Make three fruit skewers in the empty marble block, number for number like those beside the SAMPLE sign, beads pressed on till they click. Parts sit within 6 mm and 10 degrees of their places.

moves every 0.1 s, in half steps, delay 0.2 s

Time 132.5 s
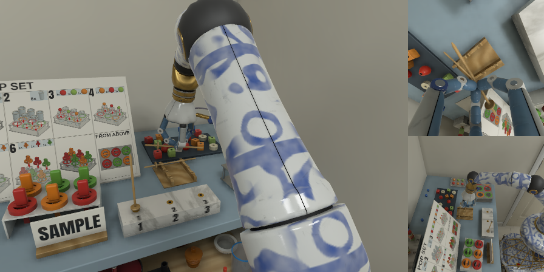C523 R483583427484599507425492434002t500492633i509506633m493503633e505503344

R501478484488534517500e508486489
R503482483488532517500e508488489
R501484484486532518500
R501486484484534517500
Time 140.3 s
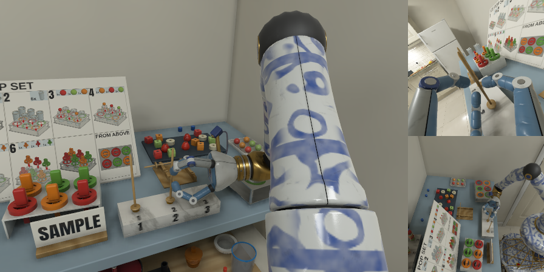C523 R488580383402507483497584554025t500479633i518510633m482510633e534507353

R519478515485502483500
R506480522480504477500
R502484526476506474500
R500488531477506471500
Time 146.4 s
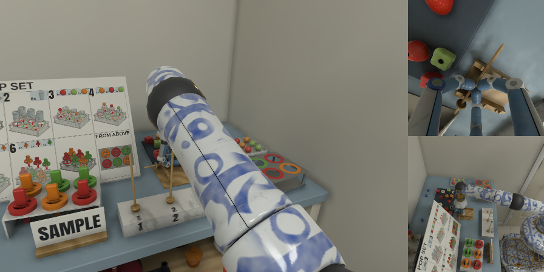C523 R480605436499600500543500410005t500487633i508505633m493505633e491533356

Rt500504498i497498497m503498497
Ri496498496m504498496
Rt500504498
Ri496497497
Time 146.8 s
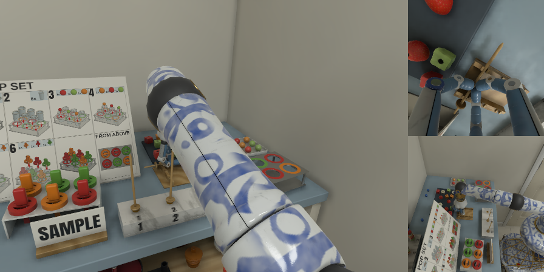C523 R480605436499600500543500410003t500488632i507504633m493504632e491533356

R500496500
R500486500
R502476499
R502468499
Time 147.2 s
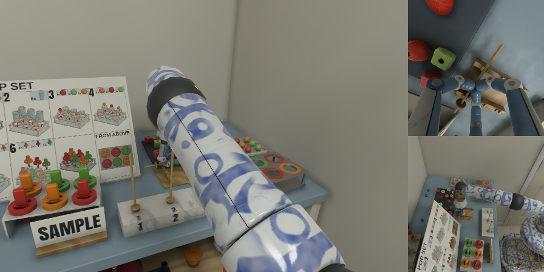C523 R480604436499600500543500410003t500489632i507504632m493504632e491532356

R500472500
R500484500
hold
hold
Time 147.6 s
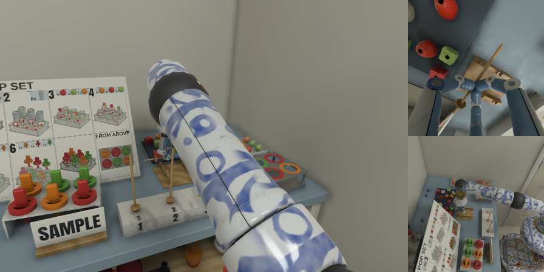C523 R480599436499600500543500410003t500489632i507504632m493504632e492530356

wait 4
R500474500501496502500
R501450497503490505500
R506430490505480511500
R510426484506472517500
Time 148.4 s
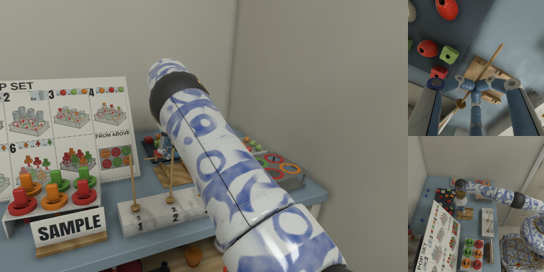C523 R480595436498600500545501411003t500489632i507504632m493504632e493528355

R510434480509470518500
R512450479511468519500
R511462477513468518500
R514470478513468518500
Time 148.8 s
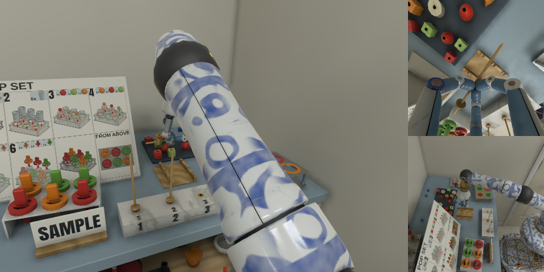C523 R481582433486599505561512421003t500489632i507504632m493504632e496513348

R512478479512468516500
R512482479514468515500e520460472
R510484480517470516500
R510486480517470516500
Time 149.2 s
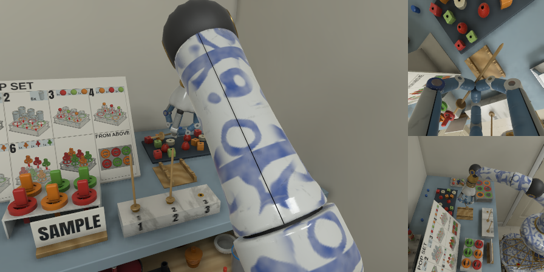C523 R483576429472596510575528440003t500489632i507504632m493504632e501503342

R511488481519470515500
R511490481520470514500
R510492480520470514500
R510494480522472514500t500504498i494497496m505497496
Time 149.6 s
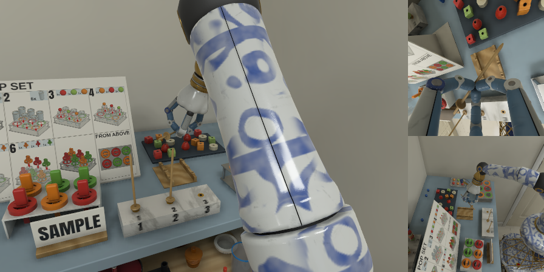C523 R485573425459590515581544462003t500489632i507504632m493504632e507495336

R511494481522472514500i494496495m506497495
R510494480522472514500t500505497i493496495m507496495
R511494481525474515500
R509496482527474514500
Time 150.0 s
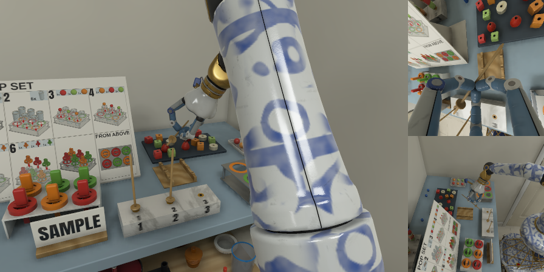C523 R487571421446582520582556487002t500489632i507504632m493504632e514491333

R509496482526474512500
R509498482528476511500
R510498480529476513500
R510498480530476512500
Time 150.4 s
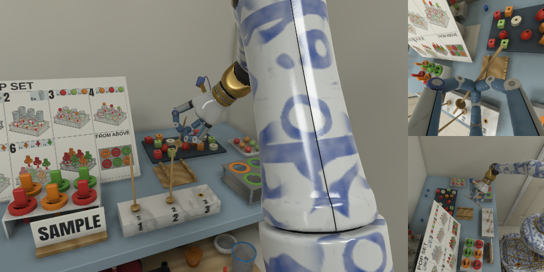C523 R489570417435572524576564513002t500489632i507504632m493504632e520488330

R509500482530478512500
R508500480530480512500
R510500480532480511500
R510500480532480511500
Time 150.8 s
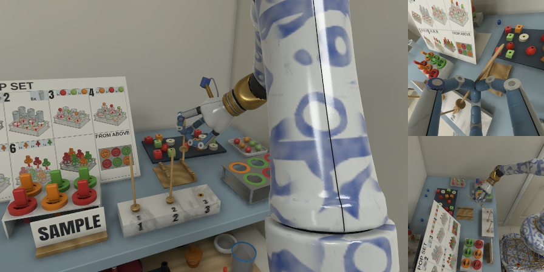C523 R490570414425561528566564539002t500489632i507504632m493504632e524487329

R510500480532482511500
R510502480534484510500
R510502480536484509500
R509502478536486509500
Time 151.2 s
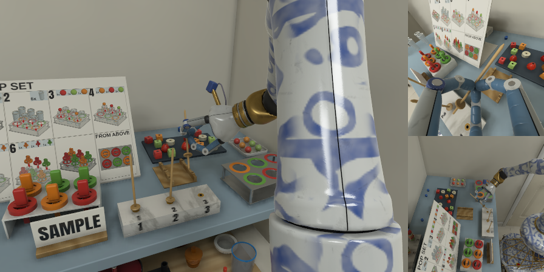C523 R492569409418548531555557561002t500489632i507504632m493504632e528487330

R509502478534486510500
R510502475534488510500e509512518
R512504474536488509500
R511506472537490508500
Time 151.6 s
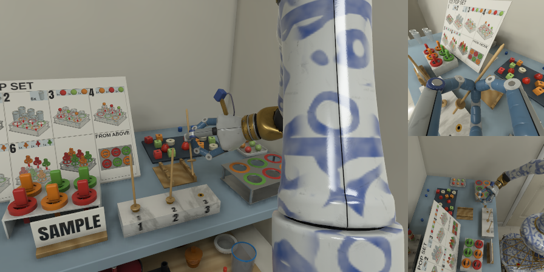C523 R494569405412534533545542579002t500489632i507504632m493504632e531489333

R513506471538492510500
R513508471537492511500
R514510469536494509500
R513512467535494507500
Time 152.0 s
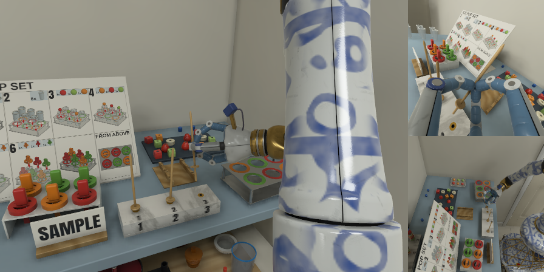C523 R497570399408518535538521590002t500489632i507504632m493504632e534492337

R511512472529496506500
R509510482521498506500
R505506491511498504500
R502502495
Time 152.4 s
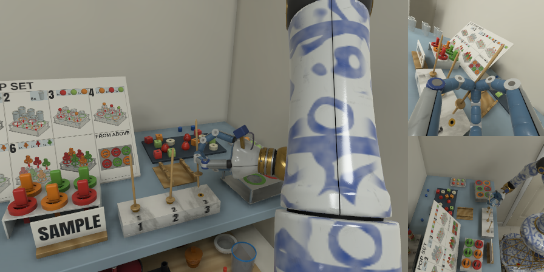C523 R500572393407506535535502594002t500489632i507504632m493504632e537496342

hold
hold
hold
hold
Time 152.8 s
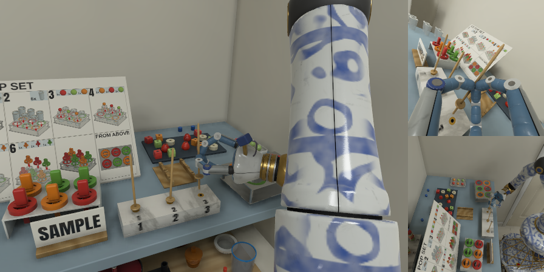C523 R500573392406504534534499594002t500489632i507504632m493504632e538496342

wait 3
R503510505504500500500
R506520508506500499500
R505522506
R504520503
R500518500
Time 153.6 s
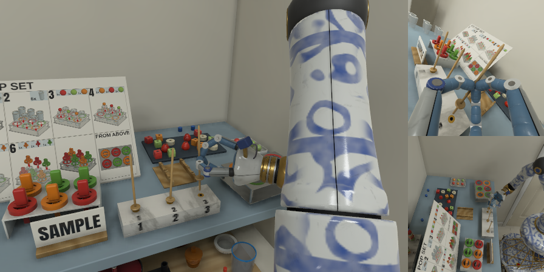C523 R501575393406503535534497594002t500489632i507504632m493504632e539499345

R500518500
R502518499
R502520499
R502520499
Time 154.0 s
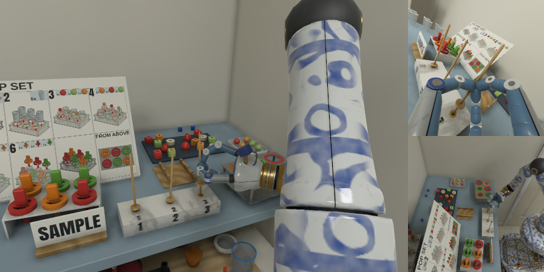C523 R501579393406503535534496594002t500489632i507504632m493504632e539502348

R500518500
R500514500t500502498i497498496m503499496
Rt500496500i505502499m495503499
Rt500492501i510505500m490506500
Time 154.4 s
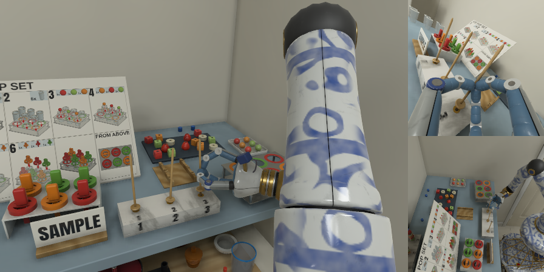C523 R501583393406503535534497594002t500489632i507504632m493504632e540505351

Rt500491501i511506501m489506501
Rm493504501
Rt500498500i503502501
hold
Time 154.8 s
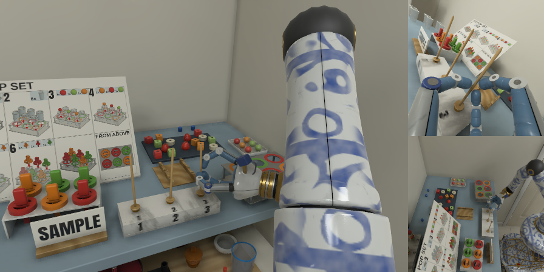C523 R501584393406503535535497594023t500480632i517510632m483510632e540505351

hold
hold
R519492493
R538484486
R547480482
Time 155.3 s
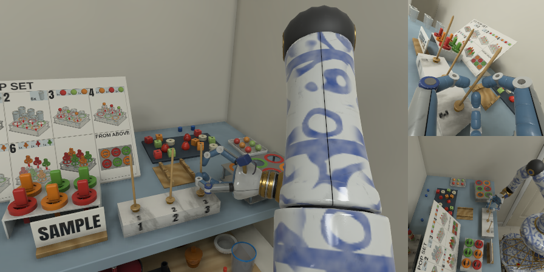C523 R502583393406503535534497594025t500480633i518510633m483510632e541505351

R541476484
R532464489
R521452492498500496500e491464464
R513446494497500490500
